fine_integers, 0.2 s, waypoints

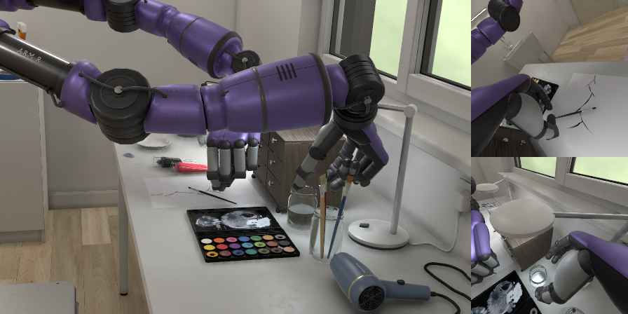R 919 -499 132, -35 33 -88, 86 48 -17, 96, tips 26 21 218, 41 142 220, 11 143 219, -17 70 116, -38 69 104. L 746 -290 39, 6 -6 -100, 51 86 -2, 2, tips 29 -61 196, 34 -103 198, 8 -76 130, -17 -70 116, -37 -69 105. Camera 358 -1787 623, 25 92 -31, 97 -25 5
91913,-49887,13155,-13928,-22544,-1346,9574,2644,2063,21785,4107,14238,21953,1078,14277,21934,-1728,7036,11573,-3757,6870,10429,74630,-29047,3943,8148,29560,-567,179,2941,-6134,19564,3414,-10294,19826,780,-7573,12954,-1720,-7045,11563,-3732,-6856,10453

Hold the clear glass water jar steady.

91601,-49452,11321,-14013,-22481,-1351,9557,2647,2048,21784,4107,14228,21953,1079,14240,21932,-1736,7009,11492,-3631,6833,10439,74797,-29128,2352,8148,29555,-570,179,2921,-6187,19488,3423,-10294,19821,840,-7578,12974,-1726,-7051,11570,-3689,-6857,10461
